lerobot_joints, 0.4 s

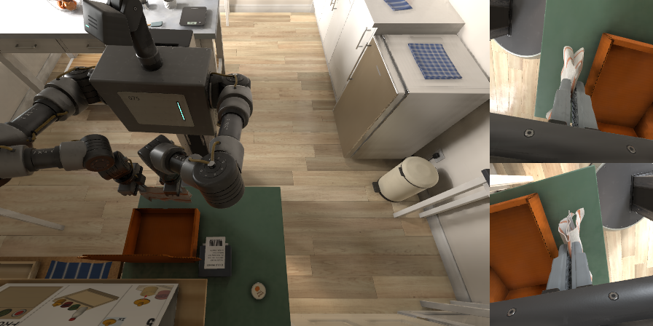R joints 107 12 -106 137 -67 1 121, 341 -94 164, -1 4 -100, -100 -5 1, 3. L joints 106 4 -104 133 -67 2 131, 333 50 164, 0 -5 -100, 100 6 -1, 5. Torso joints 764. Base. Camera 627 327 994, -46 -3 -89, -6 100 0
{"right_j1.pos": 106.9, "right_j2.pos": 11.8, "right_j3.pos": -106.3, "right_j4.pos": 137.0, "right_j5.pos": -66.9, "right_j6.pos": 1.4, "right_j7.pos": 120.6, "right_grip.pos": 3, "left_j1.pos": 106.4, "left_j2.pos": 4.3, "left_j3.pos": -104.4, "left_j4.pos": 133.3, "left_j5.pos": -67.2, "left_j6.pos": 1.7, "left_j7.pos": 130.8, "left_grip.pos": 4, "t1.pos": 764.0, "forward.pos": 0.0, "left.pos": 0.0, "turn_left.pos": 0.0}

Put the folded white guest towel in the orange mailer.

{"right_j1.pos": 102.8, "right_j2.pos": 12.1, "right_j3.pos": -109.1, "right_j4.pos": 129.7, "right_j5.pos": -67.7, "right_j6.pos": -3.0, "right_j7.pos": 112.6, "right_grip.pos": 1, "left_j1.pos": 102.8, "left_j2.pos": 5.6, "left_j3.pos": -108.0, "left_j4.pos": 127.3, "left_j5.pos": -67.9, "left_j6.pos": -2.6, "left_j7.pos": 122.8, "left_grip.pos": 6, "t1.pos": 763.9, "forward.pos": 0.0, "left.pos": 0.0, "turn_left.pos": 0.0}
